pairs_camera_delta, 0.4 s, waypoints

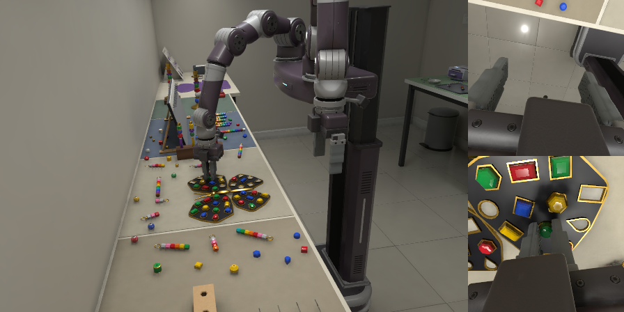R -88 73 1305, 6 91 40, -95 -7 31, 16. L 224 8 855, 6 92 40, -14 -39 91, 94. Base. Camera 599, -6 -92 -40

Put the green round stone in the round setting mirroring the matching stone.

R: position x=+0 y=+1 z=+1 rotation rx=+0.0 ry=-0.4 rz=-0.2 grip=+15 | L: position x=+0 y=+0 z=+0 rotation rx=-0.1 ry=+0.0 rz=+0.0 | base forward=+0 left=+0 turn_left=+0.0
